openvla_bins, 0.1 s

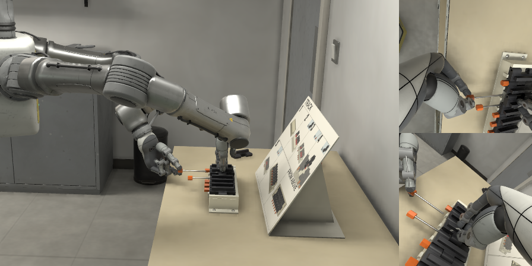R 68 100 1622, -3 94 33, -3 -33 94, 3, tips 17 40 134, 26 60 136, 7 59 135, -11 47 60. L -66 112 1652, 71 46 -53, 6 -79 -61, 0, tips 17 -39 134, 18 -59 135, 7 -48 68, -11 -46 60. Base. Camera 645, 2 -96 -30

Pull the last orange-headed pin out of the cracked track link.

128 122 126 128 130 129 0 128 128 128 128 128 128 128 128 128 128 128 128 127 121 132 128 124 127 0 128 128 128 128 128 128 128 128 128 128 128 128 128 128 128
